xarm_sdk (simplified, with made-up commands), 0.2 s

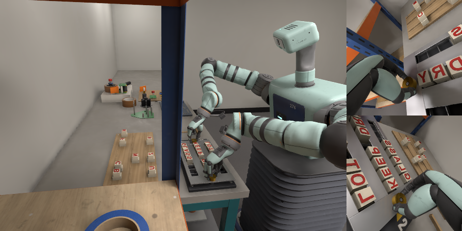R 519 -79 36, 0 0 -100, 93 36 0, 10, tips 12 24 104, 13 56 105, 6 36 55. L 520 172 36, 0 0 -100, -92 -39 0, 10, tips 13 -24 104, 13 -56 105, 5 -37 55. Base. Camera 744 680 470, -15 -92 -37, -99 16 2
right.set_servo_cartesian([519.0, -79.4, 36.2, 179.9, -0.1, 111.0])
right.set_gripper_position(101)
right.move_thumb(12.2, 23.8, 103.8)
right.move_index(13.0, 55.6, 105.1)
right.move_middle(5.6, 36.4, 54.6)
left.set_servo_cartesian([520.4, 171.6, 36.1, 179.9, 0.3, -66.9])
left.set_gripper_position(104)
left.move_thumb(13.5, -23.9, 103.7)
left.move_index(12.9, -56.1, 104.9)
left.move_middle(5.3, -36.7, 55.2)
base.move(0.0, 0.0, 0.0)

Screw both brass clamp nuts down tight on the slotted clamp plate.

right.set_servo_cartesian([518.2, -78.9, 35.8, 179.9, -0.1, 101.4])
right.set_gripper_position(0)
right.move_thumb(16.8, 58.5, 86.7)
right.move_index(19.5, 19.6, 85.3)
right.move_middle(5.5, 37.4, 52.9)
left.set_servo_cartesian([520.3, 172.8, 36.1, 179.8, 0.3, -76.3])
left.set_gripper_position(0)
left.move_thumb(17.7, -58.0, 86.1)
left.move_index(19.4, -20.9, 85.9)
left.move_middle(5.2, -36.7, 54.3)
base.move(0.0, -0.1, 0.0)
